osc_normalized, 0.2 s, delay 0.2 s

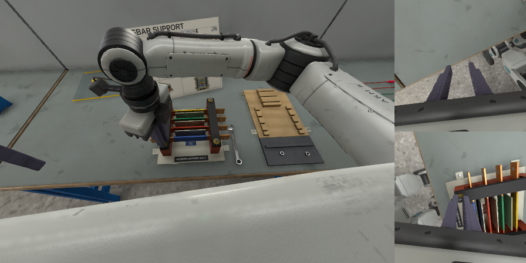R 353 70 94, 0 0 -100, 91 -42 0, 12. L 310 390 141, 0 0 -100, -39 -92 0, 41. Base. Camera 138 -9 468, 52 -7 -85, -14 -99 0

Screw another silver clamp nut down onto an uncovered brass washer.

[-0.001, 0.000, -0.017, 0.000, 0.000, 0.000, 0.99, 0.000, 0.000, 0.000, 0.000, 0.000, 0.000, 0.36, 0.000, 0.000, 0.000]
